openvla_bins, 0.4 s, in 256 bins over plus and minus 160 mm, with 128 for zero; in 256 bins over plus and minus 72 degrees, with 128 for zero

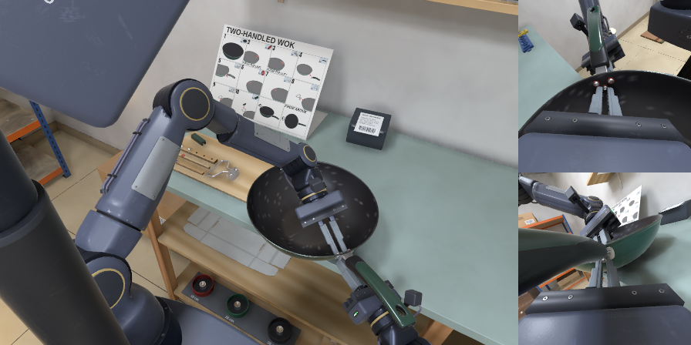R 190 203 805, -44 -65 62, 85 -8 53, 7. L 181 172 822, 39 90 -19, -91 41 4, 8. Base. Camera 746, 0 -74 -67

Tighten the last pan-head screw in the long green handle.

128 128 128 128 128 128 10 128 128 128 128 129 128 30 128 128 128
